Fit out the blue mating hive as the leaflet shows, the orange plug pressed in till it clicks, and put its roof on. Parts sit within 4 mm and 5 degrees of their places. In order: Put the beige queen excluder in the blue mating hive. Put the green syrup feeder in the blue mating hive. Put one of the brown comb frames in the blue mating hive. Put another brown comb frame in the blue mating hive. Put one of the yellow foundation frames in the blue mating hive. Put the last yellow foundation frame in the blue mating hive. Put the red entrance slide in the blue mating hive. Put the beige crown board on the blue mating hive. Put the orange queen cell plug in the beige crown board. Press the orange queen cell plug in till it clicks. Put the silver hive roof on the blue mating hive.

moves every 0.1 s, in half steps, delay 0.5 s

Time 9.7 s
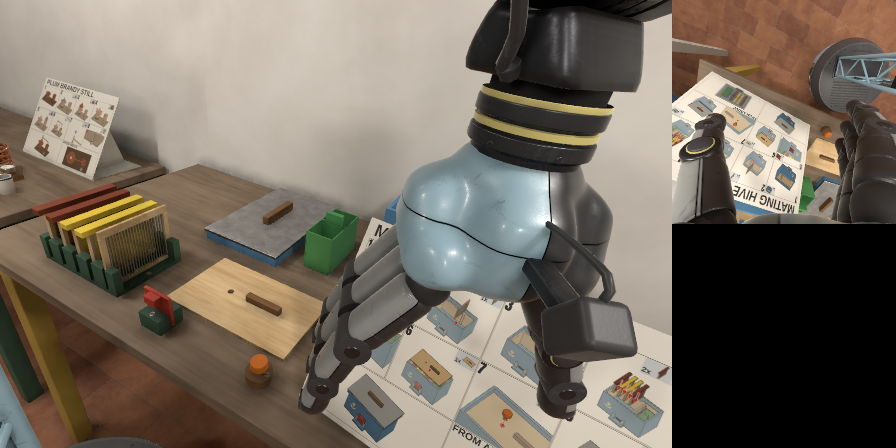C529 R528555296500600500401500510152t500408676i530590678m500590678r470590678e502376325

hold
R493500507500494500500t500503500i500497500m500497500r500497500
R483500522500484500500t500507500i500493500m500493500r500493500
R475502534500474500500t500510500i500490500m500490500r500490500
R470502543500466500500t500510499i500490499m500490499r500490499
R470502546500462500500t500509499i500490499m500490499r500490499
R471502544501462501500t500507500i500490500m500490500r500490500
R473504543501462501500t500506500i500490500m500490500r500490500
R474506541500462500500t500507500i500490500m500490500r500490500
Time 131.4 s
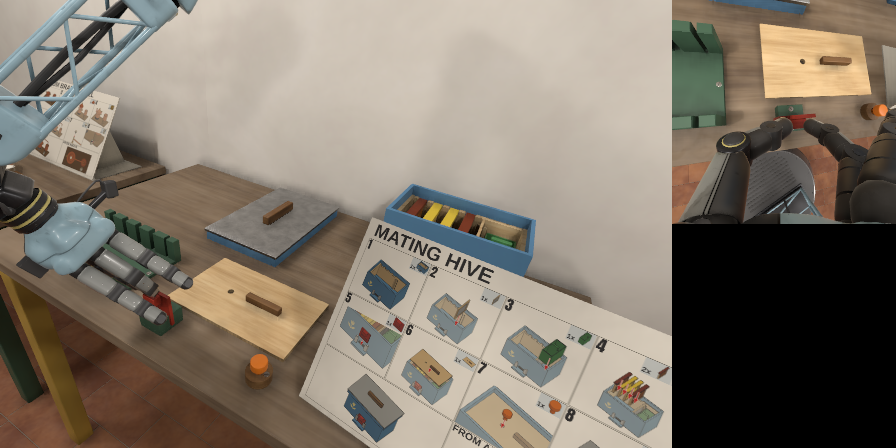C529 R429601375545583532580479443013t500500671i530626655m500536677r470625656e468457384

R597490544
R600492541e535446464
R601492537
R602494532
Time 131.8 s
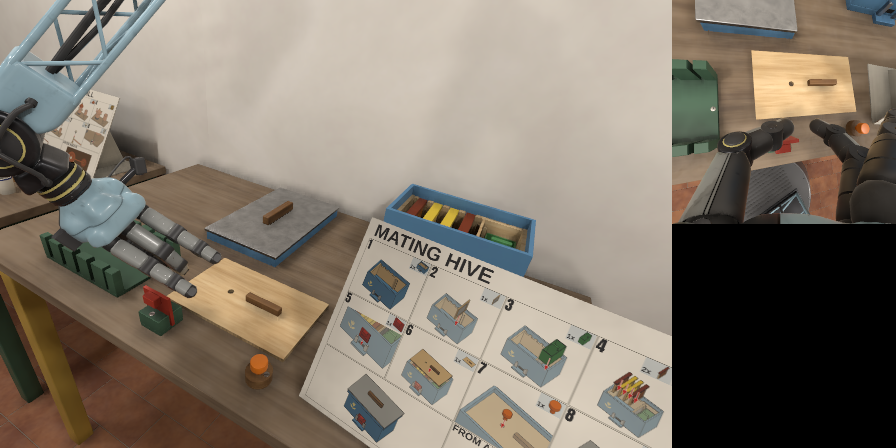C529 R445595384546583532579479443022t500501670i530626655m500547678r470625656e474441380

R604496528
R605496526
R603498522
R606500517
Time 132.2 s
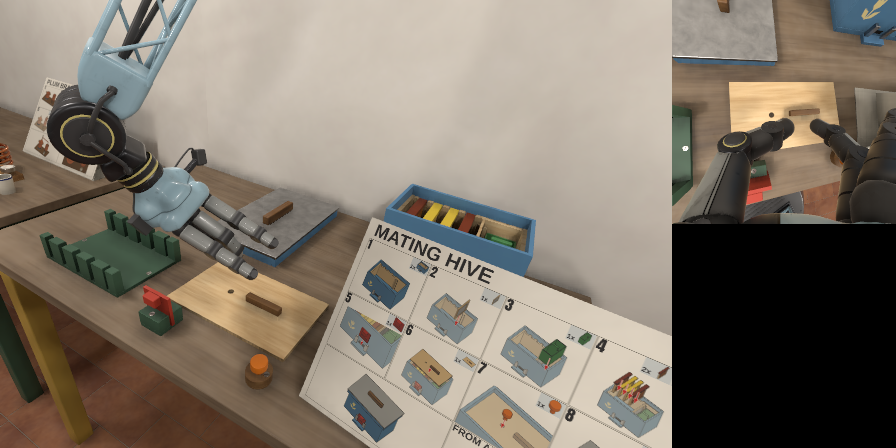C529 R466594393546583532579479443022t500502670i530626655m500546678r470625656e481430373

R607500515
R607500512
R607502509
R607502507
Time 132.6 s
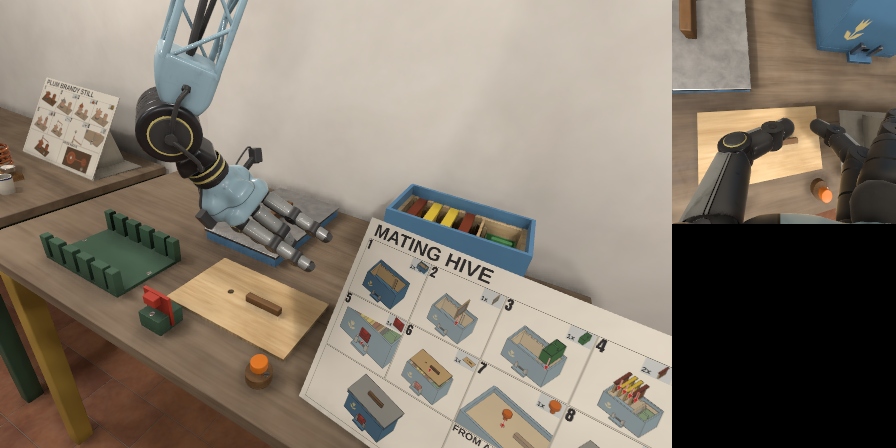C529 R488593399545583532579479443022t500502670i530626655m500546678r470625656e486424367

R606502504500502500500
R608504499
R606506498
R607506497
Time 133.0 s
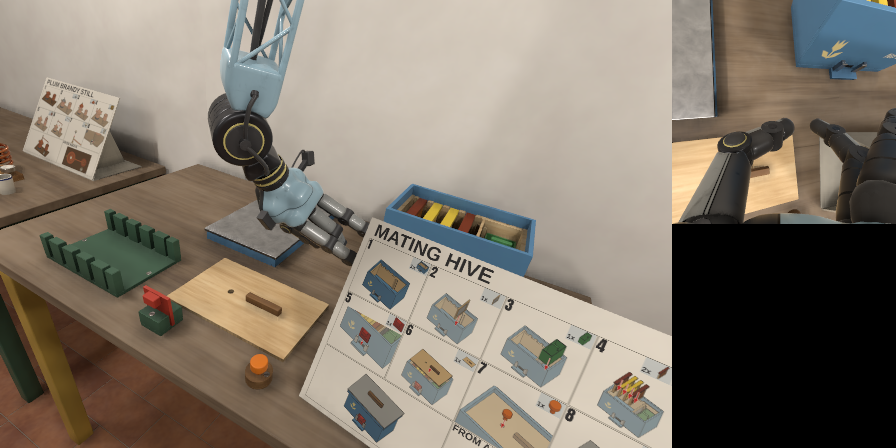C529 R512594402545583532579479443022t500502670i530626655m500546678r470625656e490423360

R606508495
R604510494
R588512498
R567510500
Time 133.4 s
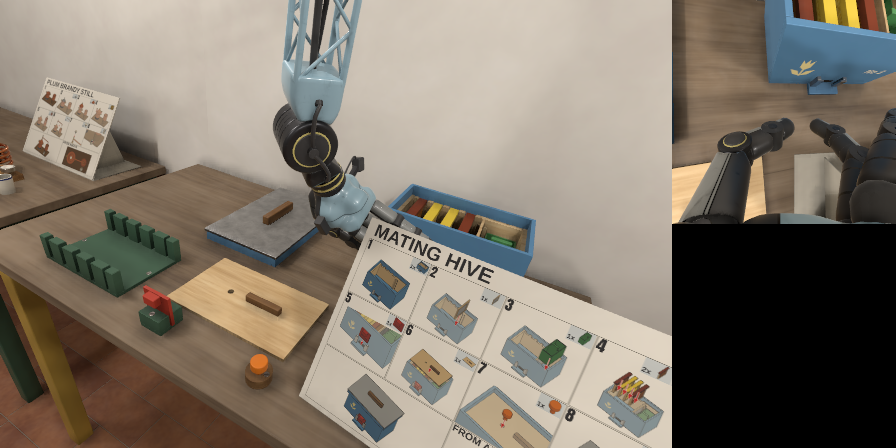C529 R535595402546583532579479443022t500502670i530626655m500546678r470625656e495425354

R536506502501500499500
hold
R500498500
hold
